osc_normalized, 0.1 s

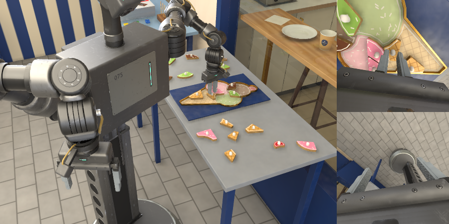R 410 -380 1285, 0 0 -100, -77 -64 0, 110. L 29 593 895, 0 0 -100, -28 -96 0, 20. Base. Camera 957 -664 1945, -56 56 -61, 72 69 -3

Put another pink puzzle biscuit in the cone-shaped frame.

[0.000, 0.000, 0.000, 0.000, 0.000, 0.000, -1.00, 0.055, -0.003, 0.045, -0.001, 0.000, 0.075, 0.64, 0.000, 0.000, 0.000]
